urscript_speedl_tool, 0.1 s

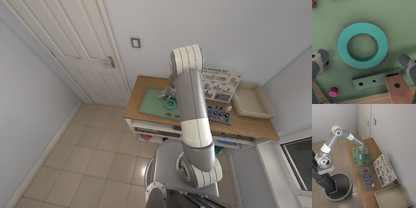R 139 795 571, -1 100 1, -84 -1 55, 123, tips 0 -74 176, 30 123 159, 0 72 178, -30 125 157. Base. Camera 1724, 0 83 56, 100 0 0

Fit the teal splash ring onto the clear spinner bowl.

speedl(in_tool([0.001, 0.001, 0.025, 0.00, 0.00, 0.00]), a=5)
rq_move(50)
set_thumb([0.000, 0.000, 0.000])
set_index([0.000, 0.000, 0.000])
set_middle([0.000, 0.000, 0.000])
set_ring([0.000, 0.000, 0.000])
set_base([0.000, 0.000, 0.00])
